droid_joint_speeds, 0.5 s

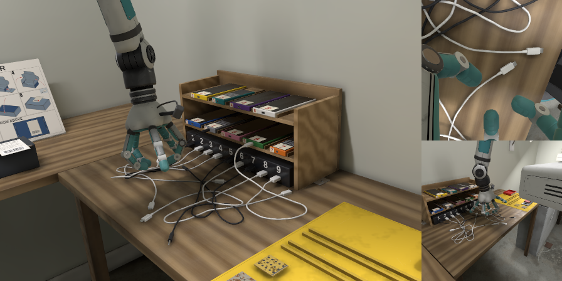R joints -14 45 119 145 -24 76, 470 41 86, -2 -24 -97, -87 48 -11, 44, tips 0 -30 132, 113 -36 128, 18 24 133, -18 24 133, -113 -37 129. Torso joints 824. Base. Camera 165 -793 459, 45 83 -34, 86 -50 -7

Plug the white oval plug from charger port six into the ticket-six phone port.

[0.13, 0.02, 0.02, 0.24, -0.05, 0.30, 0.72, 0.000, 0.000, 0.000, 0.000, 0.000, 0.000, 0.000, 0.000, 0.000, 0.000, 0.000, 0.000, 0.000, 0.000, 0.000, 0.000, 0.000, 0.000, 0.000]
